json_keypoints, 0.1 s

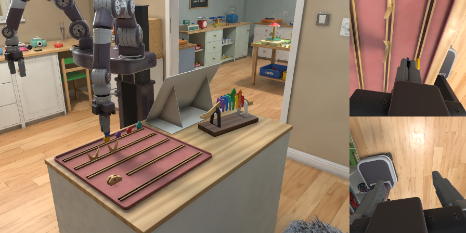R 322 -433 198, 0 0 -100, 0 -100 0, 94. L 393 336 95, 1 -1 -100, -13 -99 0, 5. Base. Camera 1178 1270 650, -74 -54 -39, -59 81 0
{"right": {"points": [322.5, -433.4, 317.6, 322.3, -376.1, 197.7, 322.3, -490.1, 197.5]}, "left": {"points": [390.8, 336.3, 215.1, 390.9, 323.1, 95.1, 394.2, 348.3, 95.0]}, "base": [0.0, 0.0, 0.000]}

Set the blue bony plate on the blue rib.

{"right": {"points": [322.6, -432.6, 317.9, 322.4, -375.6, 197.9, 322.4, -489.6, 197.9]}, "left": {"points": [354.1, 370.1, 227.3, 352.7, 359.5, 107.4, 355.6, 379.8, 107.3]}}
